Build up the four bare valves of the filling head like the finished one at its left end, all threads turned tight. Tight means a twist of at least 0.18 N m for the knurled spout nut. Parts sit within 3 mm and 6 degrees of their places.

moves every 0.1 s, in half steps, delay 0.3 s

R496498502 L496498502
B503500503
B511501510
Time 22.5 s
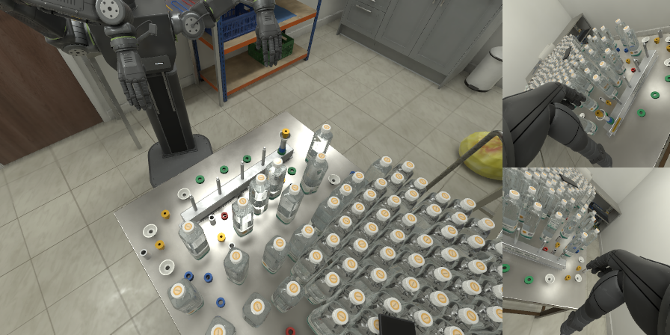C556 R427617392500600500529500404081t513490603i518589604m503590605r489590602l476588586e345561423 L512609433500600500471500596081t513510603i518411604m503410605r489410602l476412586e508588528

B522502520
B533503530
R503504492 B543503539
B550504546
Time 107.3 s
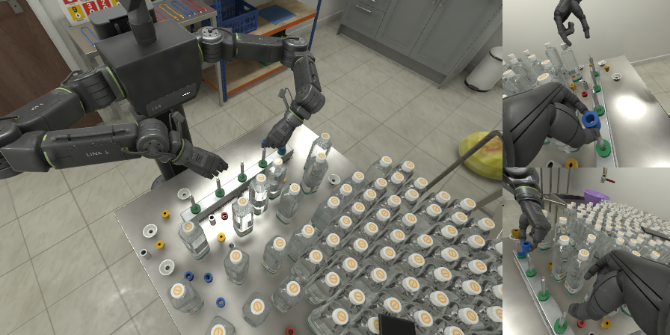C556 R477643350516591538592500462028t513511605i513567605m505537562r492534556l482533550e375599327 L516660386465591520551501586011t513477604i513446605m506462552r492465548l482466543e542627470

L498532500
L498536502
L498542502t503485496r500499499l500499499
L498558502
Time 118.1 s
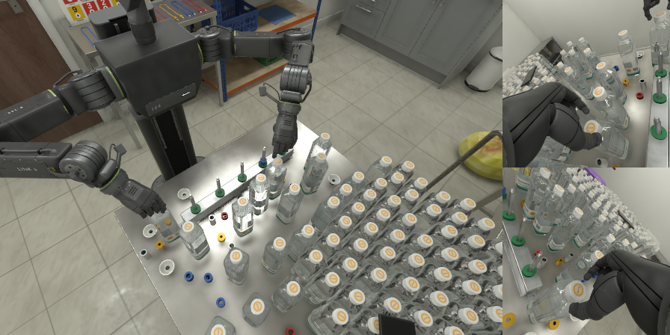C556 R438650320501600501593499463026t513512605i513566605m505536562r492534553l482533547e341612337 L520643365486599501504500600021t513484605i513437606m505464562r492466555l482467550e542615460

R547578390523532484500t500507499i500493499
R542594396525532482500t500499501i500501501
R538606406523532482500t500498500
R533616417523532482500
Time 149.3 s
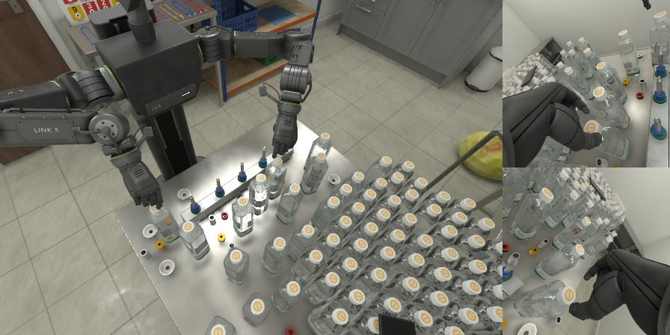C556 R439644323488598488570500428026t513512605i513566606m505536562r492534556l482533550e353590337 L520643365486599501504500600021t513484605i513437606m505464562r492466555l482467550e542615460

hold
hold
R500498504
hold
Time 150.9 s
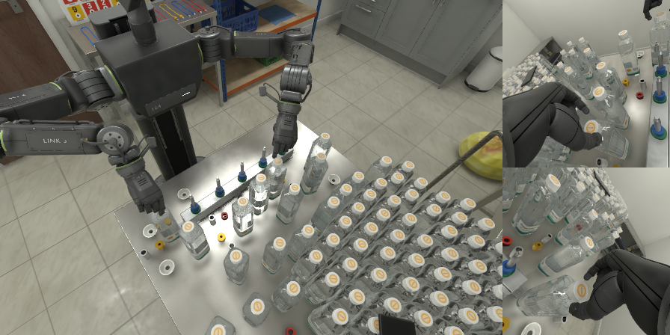C556 R438653322487598488570500428026t513513605i513566606m505536562r492534556l482533550e353594335 L520643366486599501504500600021t513484605i513437606m505464562r492466555l482467550e542615460

Rt500504500i500493500
Rt500504500i500493500
Rt500501500i500496499
Rt501513497i502486496m500500499r500500499l500500499
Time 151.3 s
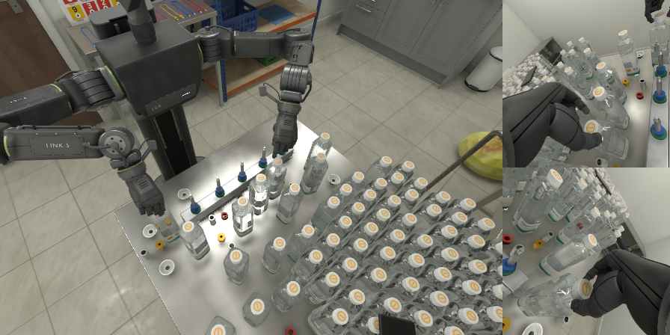C556 R438655322487598488570500428017t513518605i513559606m505536562r492534556l482533550e353597334 L520643366486599501504500600021t513484605i513437606m505464562r492466555l482467550e542615460

Rt502525492i504475490m500500498r500500497l500500498
R498496502t504533487i506468485m500500497
R498490504l501500498
R498476504t503532487i506468485m500500497r500500498l501501498
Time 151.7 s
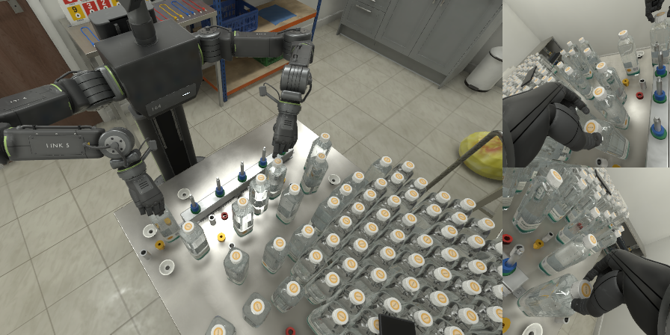C556 R438655322487598488570500428015t513519605i512557606m505536561r492534555l482533549e353597334 L520643366486599501504500600021t513484605i513437606m505464562r492466555l482467550e542615460

R500458504r500500498
R500442502i506468484m500500497r500500498l500500498
R500426502
R500430500m500500497r500500498l500500498
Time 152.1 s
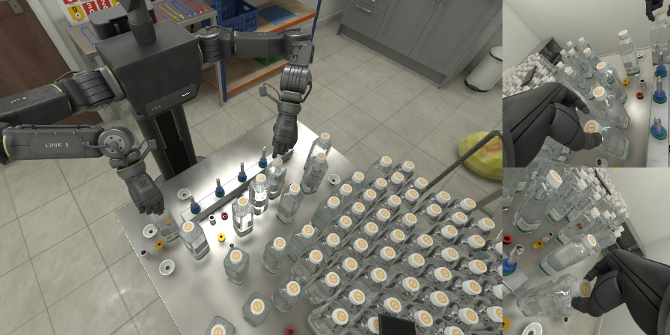C556 R438654322487598488570500428013t513520605i513556606m505536559r492533553l483533547e353597334 L520643365486599501504500600021t513484605i513437606m505464562r492466555l482467550e542615460

R498442498
R497462490e497488506
R496478480m500501498r500501498l500501499e496498502
R495490468e496498502
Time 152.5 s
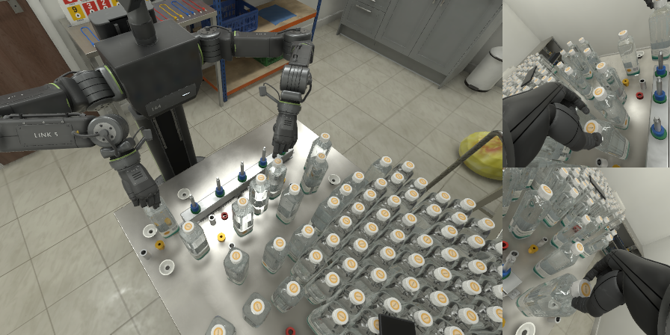C556 R438643322487598488570500428013t513520605i513556606m505536555r492533550l482533545e352594336 L520643365486599501504500600021t513484605i513437606m505464562r492466555l482467550e542615460

R497494460
R500496452
R503496444
R511496437r500501499l500501499
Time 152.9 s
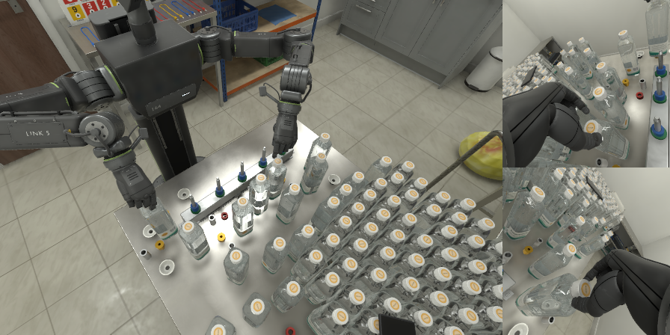C556 R438640318487598488570500428014t513520605i513556606m505537553r492534548l482534544e351594337 L520643365486599501504500600021t513484605i513437606m505464562r492466555l482467550e542615460

R516496430
R524496426
R530496423
R538494421
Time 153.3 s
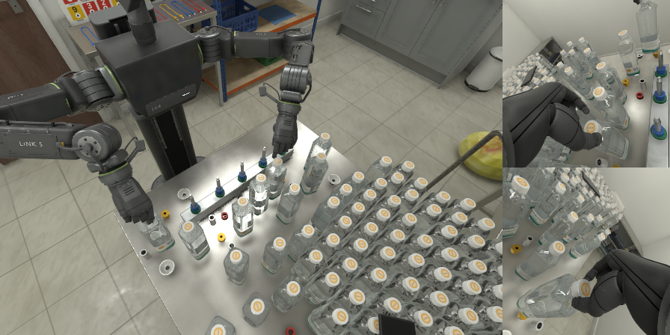C556 R439640308487598488570501428014t513520605i513556606m505537553r492535547l482535543e351594336 L520643365486599501504500600021t513484605i513437606m505464562r492466555l482467550e542615460

R544494420
R549494420
R554494421
R556496425
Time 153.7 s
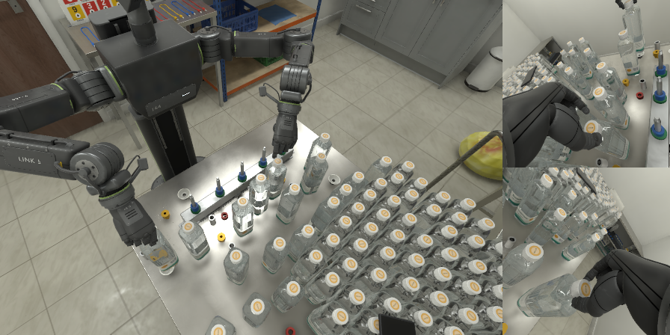C556 R444641295487598489570501428014t513520605i513556606m505537553r492535547l482536543e357594334 L520643365486599501504500600021t513484605i513437606m505464562r492466555l482467550e542615460

R556494431
R555494439
R550494448
R541494458
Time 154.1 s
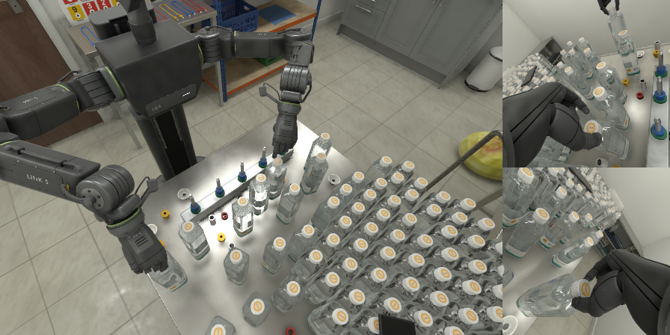C556 R452641282487598489570501428014t513520605i513556606m505537553r492535547l482536543e369593330 L520643365486599501504500600021t513484605i513437606m505464562r492466555l482467550e542615460

R530494471
R519500484
R510512495
R504528500
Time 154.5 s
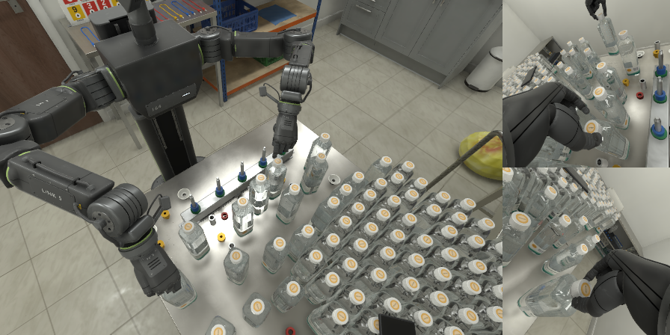C556 R459641274487598489570501428014t513520605i513556606m505537553r492535547l482536543e380594328 L520643365486599501504500600021t513484605i513437606m505464562r492466555l482467550e542615461

R500544502500500498500
R498552502e505518494
R498552502
R498542504
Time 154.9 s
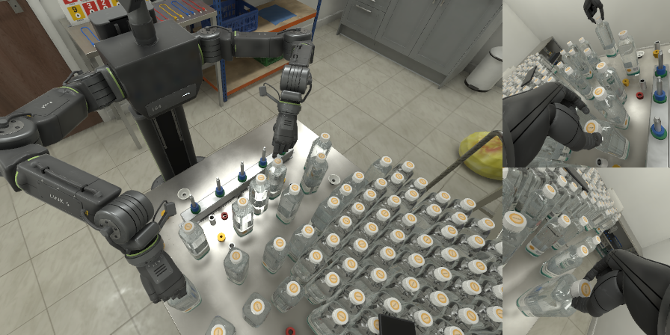C556 R462643271487598488570500428014t513520605i513556606m505537553r492535547l482536543e384596328 L520643365486599501504500600021t513484605i513437606m505464562r492466555l482467550e542615461

R498532504
R498520504
R498512504
hold
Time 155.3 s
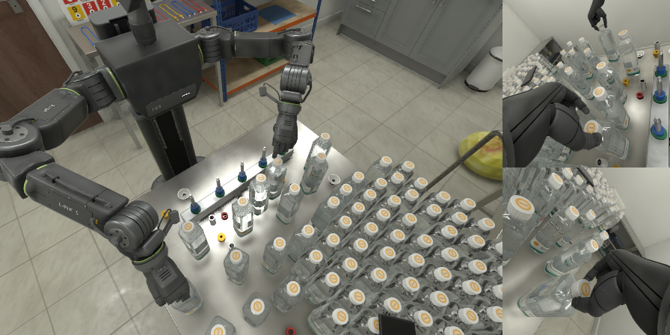C556 R462652271488599488570500428014t513520605i513556606m505537553r492535547l482536543e383599327 L520643365486599501504500600021t513484605i513437606m505464562r492466555l482467550e542615461

hold
hold
R498502504t501517495i502482494
Rt501500500i500499500
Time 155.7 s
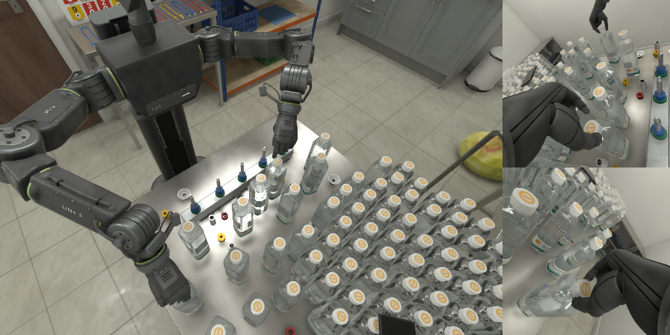C556 R462655271488599488570500428014t513520605i513556606m505537553r492535547l482536543e383600326 L520643365486599501504500600021t513484605i513437606m505464562r492466555l482467550e542615461

Rt500499500i500501500
R498500502t501499500i501502500
Rt500498500i501501500
Rt500497500i500502500
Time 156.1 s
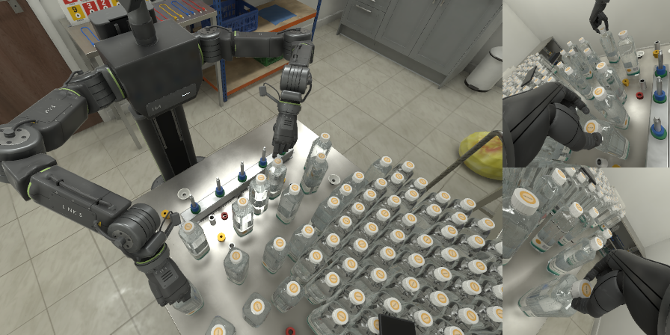C556 R462655271488599488570500428016t513519605i512557606m505537553r492535547l482536543e383600326 L520643366486599501504500600021t513484605i513437606m505464562r492466555l482467550e542615461

Rt500493500i500507500m500499504r500499503l500499503
Ri500508499m500499506
Rt500497500i500505500m500499507r500499506l501498505
Ri500501500m500500505l500499502
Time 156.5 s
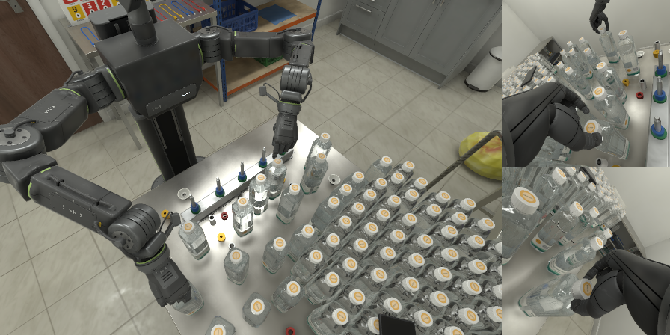C556 R462655271488599488570500428020t513517605i513561606m505537553r492535547l482535543e383600326 L520643365486599501504500600021t513484605i513437606m505464562r492466555l482467550e542615460

R500484502i500499500m500500504l501498503
R500456504r500500502l500499502
R500432524
R501418558r500500502l500500501e485454515
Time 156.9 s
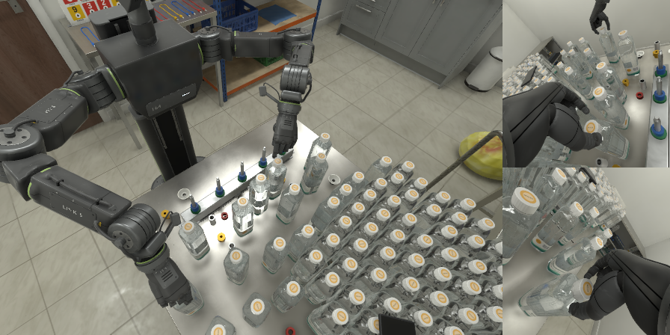C556 R462655271488599488570500428027t513512605i513567606m505536560r492534553l482533547e383600326 L520643366486599501504500600021t513484605i513437606m505464562r492466555l482467550e542615460

R502428596l500500501
R502452624
R504482638
R504502640
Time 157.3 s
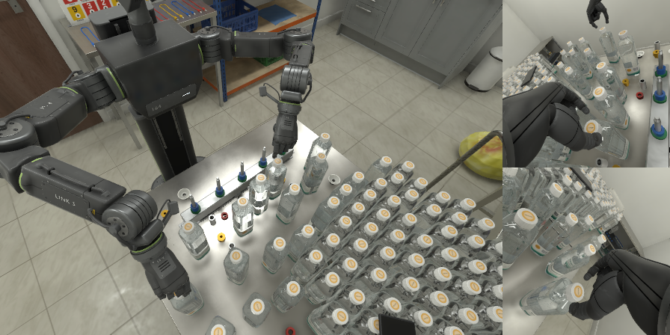C556 R462647274488599488570500428026t513512605i513566605m505536562r492534555l482532549e382597327 L520643365486599501504500600021t513484605i513437606m505464562r492466555l482467550e542615461

R505512628
R503514608e501482508
R501510578
R498506546
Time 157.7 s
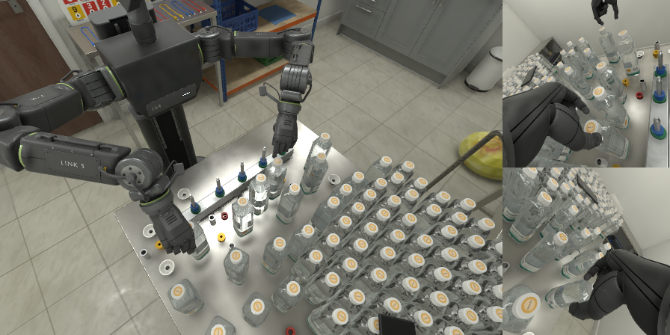C556 R463641294488598487570499428026t513512605i513566605m505536562r492534556l482532550e377590330 L520643366486599501504500600021t513484605i513437606m505464562r492466555l482467550e542615460

R498502522
hold
hold
hold
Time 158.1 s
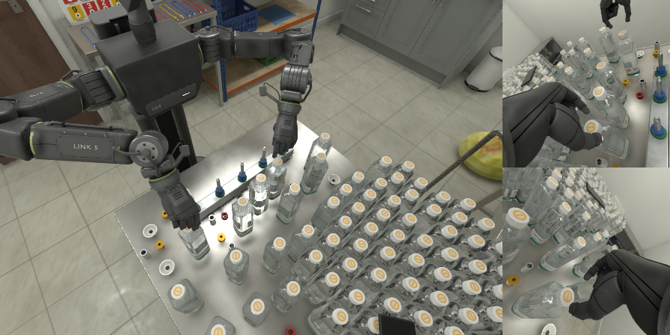C556 R463643309488598487570499428026t513512605i513566605m505536562r492534556l482532550e377588331 L520643366486599501504500600021t513484605i513437606m505464562r492466555l482467550e542615460

R498518500
R496534500500498502500
R494548499
R494548499
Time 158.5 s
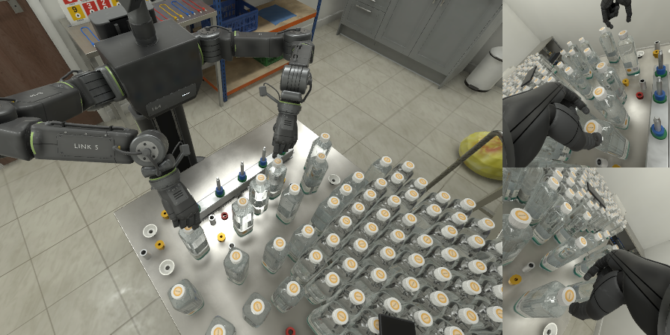C556 R463644309488599488570500428026t513512605i513566605m505536562r492534556l482532550e377588331 L520643366486599501504500600021t513484605i513437606m505464562r492466555l482467550e542615460

R494542499
R494532499t500503500i500497500
R496520500t500505500i500495500
R496512500t500505500i500495500
